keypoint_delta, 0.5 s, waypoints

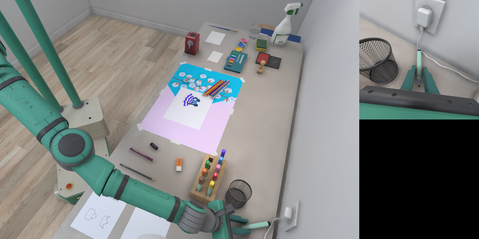R 243 873 186, 75 67 4, 6 0 -100, 25. Camera 891, 1 79 61, 100 -1 0

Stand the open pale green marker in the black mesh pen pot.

R506502502503497499503497499
